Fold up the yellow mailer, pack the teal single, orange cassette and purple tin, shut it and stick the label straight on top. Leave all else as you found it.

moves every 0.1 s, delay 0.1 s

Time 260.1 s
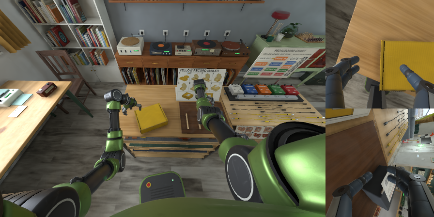C554 R600687394577555466550416477032t500475646i512524647m488524647e557622324 L440671366494599513595502532091t500554645i512447647m488447646e436648273 E490554

hold
hold
R500497498 L500500500
R500497497
hold
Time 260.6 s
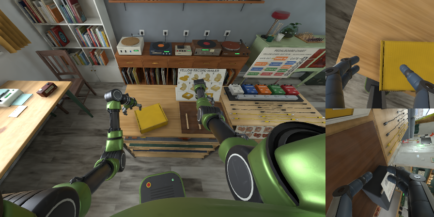C554 R600687393577555466550416477032t500475646i512524647m488524647e557622324 L440671366494599513595502532091t500554645i512447647m488447646e436648273 E490554

hold
hold
R506499489t500506500i500495500m500495500 Lt500491500i500509500m500509500
R513499479 Lt500488500i500512500m500513500
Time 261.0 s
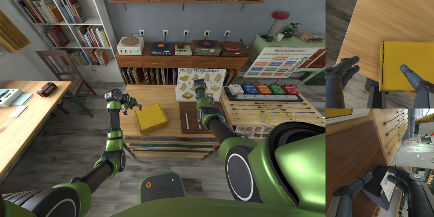C554 R600686393577555466550416477031t500475646i512524647m488524647e557623323 L440671366494599513595502532088t500553646i512448647m488448646e436648273 E490554

R516500473t500506500i500495500m500495500 Lt500488500i500512500m500512500
R515499476t500506500i500495500m500495500 Lt500488500i500512500m500512500
R511499481t500506500i500495500m500495500 Lt500488500i500512500m500512500
R508499485t500506500i500495500m500495500 Lt500488500i500512500m500512500
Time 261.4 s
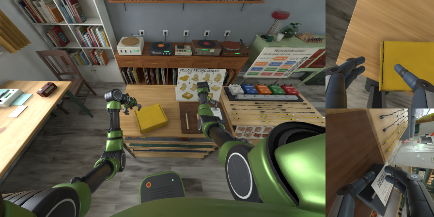C554 R606687385576555466550416477017t500483646i512517647m488517647e559633314 L440671366494599513595502532058t500538646i512463647m488463646e435648273 E490554

R504499489t500506500i500495500m500495500 Lt500496500i500503500m500503500
R503499494i500495500m500495500 L499499499t500491498i500507499m500506499
R501499497t500503499i500498499m500498499 Lt500497500i500503500m500503500
Rt500509496i500493497m500493497 Lt500496500i500505500m500505500
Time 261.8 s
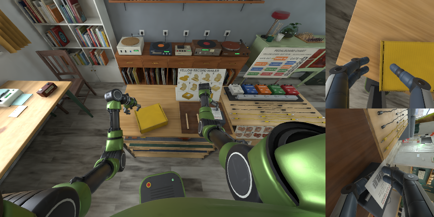C554 R607687382577555466550416477006t500489646i512512647m488512647e559635312 L440671366494599513595502532041t500528645i512471646m488471646e436648273 E490554

Rt500500499i500498500m500498500 Lt500496500i500504500m500504500
R499498498t500498501 Lt500484495i500513497m500512497
R499496499t500501499m500501500 Lt500496499i500503499m500503499
R499494499t500507497i500497498m500497498 Lt500504501i500498501m500499501
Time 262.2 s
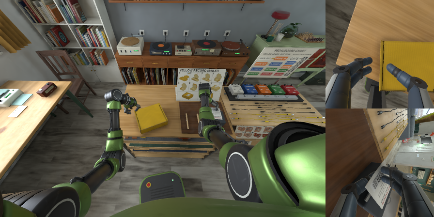C554 R607687382577555466550416477004t500489645i512510647m488510646e559635312 L440671366494599513595502532022t500518643i512480645m488479645e436648273 E490554

R498490501t500510496i500495497m500495497 Lt500509503
R496485503t500505498i500498498m500499499
R495479506t500502499i500498499 Li500499500
R494475509t500501500i500498500m500499500
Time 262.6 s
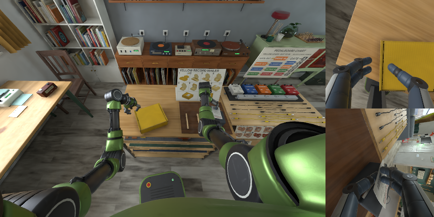C554 R606682384577555466550416477000t500494643i512509645m488509645e559634313 L440671366494599513595502532036t500527645i512474647m488475647e436648273 E490554

R493470513500497502500m500498500
R490467519499492504500m500497499
R482467527499483508500t500502499i500498499
R471472532498474512500t500501500m500498500
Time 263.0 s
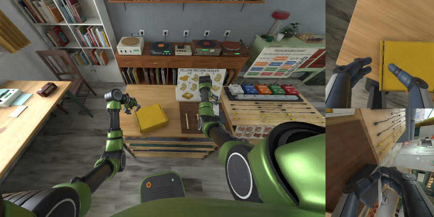C554 R603672390577558473555418483000t500494644i512509646m488508645e558630317 L440671366494599513595502532036t500527646i512474647m488475647e436648273 E490554

R462480534499468515500i500499500m500499500
R456488533499464516500t500500501
R451493530500463516500
R449496527501462516500i500499500
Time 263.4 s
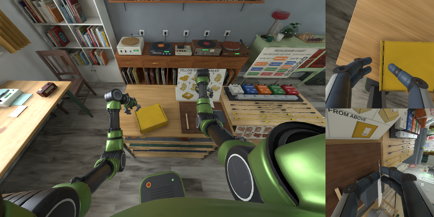C554 R588667404570572503571431511000t500493645i512509646m488508645e555629318 L440671366494599513595502532036t500527646i512474647m488475647e436648273 E490554

R445499523502462516500i500500501
R443500520503462515500i500501500m500500501
R440500517504462515500t500499500
R437499514505462514500m500502501
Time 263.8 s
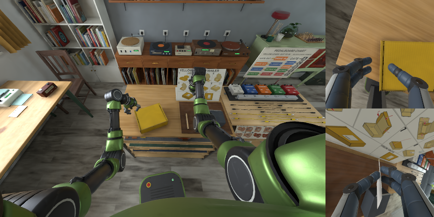C554 R567667412546582534570443544000t500493645i512510646m488509646e551631317 L440671366494599513595502532036t500527646i512474647m488475647e436648273 E490554

R435498509506462514500
R434497505507462514500t500496501i500500501
R433496500507463515500t500496501
R433495496508463515500t500496501
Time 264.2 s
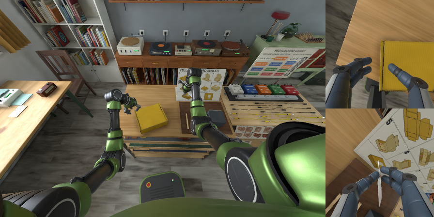C554 R543666416510584554552449569003t500490645i512510647m488510646e548633314 L440671366494599513595502532036t500527646i512474647m488475647e436648273 E490554

R432494491509463515500t500497500
R433493486510463514500
R434491481510463515500
R436491477510463515500
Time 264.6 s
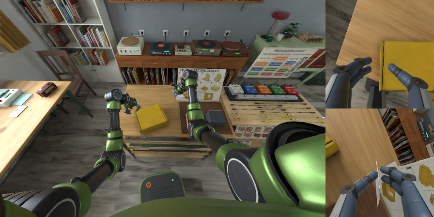C554 R517664412470575558526448581006t500487646i512510647m488510646e545636310 L440671366494599513595502532036t500527646i512474647m488475647e436648273 E490554

R438491472511463516500
R440490467512464516500t500501500
R444490462512465517500
R447491458512465518500t500502500
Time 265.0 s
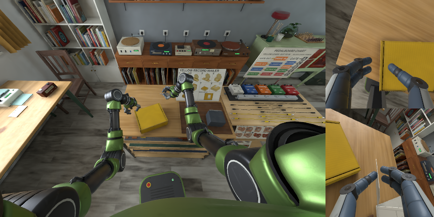C554 R495660401433558546501439579005t500488645i512510647m488510646e543640306 L440671366494599513595502532036t500527646i512474647m488475647e436648273 E490554

R452494453513465518500
R457497450513465518500
R465504449511468517500t500501500
R474510451508472515500
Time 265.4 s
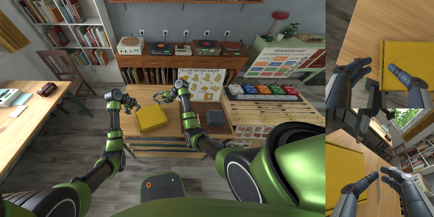C554 R478659383408535518484426565004t500489645i512510647m488510646e541643301 L440671366494599513595502532036t500527646i512474647m488475647e436648273 E490554

R484518459504478511500
R492521470502485507500
R498516483500492503500
R500508492
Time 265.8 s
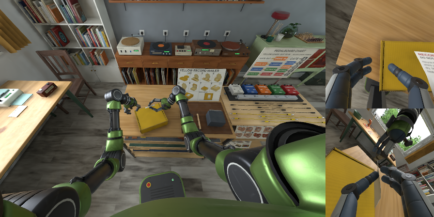C554 R474665371403525499479422559003t500489645i512510647m488510646e541645297 L440671366494599513595502532036t500527646i512474647m488475647e436648273 E490554

hold
hold
hold
Rt500499500
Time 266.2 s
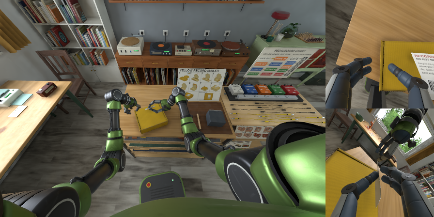C554 R474666371403525499479422559003t500489645i512510647m488510646e540645297 L440671366494599513595502532036t500527646i512474647m488475647e436648273 E490554

hold
R501499500
hold
hold
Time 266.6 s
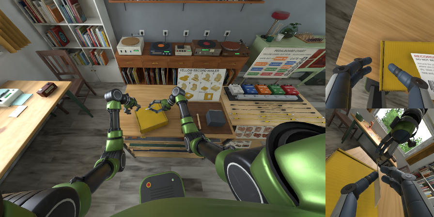C554 R474666371403525499479422559004t500489646i512510647m488510646e541645297 L440671366494599513595502532036t500527646i512474647m488475647e436648273 E490554

hold
R501510498499500504500 L514502505499499500500
R502521496497500507500 L529504512498498500500
R505529490 L539506517498498500500
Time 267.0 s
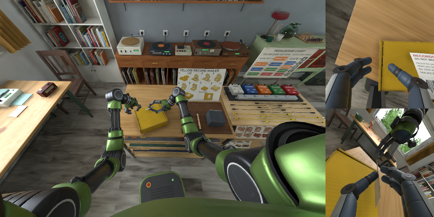C554 R474669371402521498482422560004t500489646i512510647m488510646e541646297 L444672368494599512594502533036t500527646i512474647m488475647e438647275 E490554

R508528484 L542506517498498500500
R508525481500500500500t500501500 L541506517499497500500
R506521483501500498500 L541505516499497500500
R504517487502500497500 L540506516499497499500
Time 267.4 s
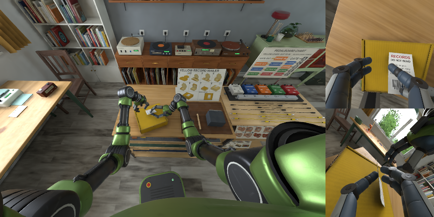C554 R477678365402520498483422561004t500489645i512510647m488510646e542648291 L458674374493599509593503536036t500527646i512474647m488475647e442644280 E490554

R503513491502500496500 L538507516499498499500
R502510494501500496500 L526514511
R501506496501500496500 L513522505
L503526500
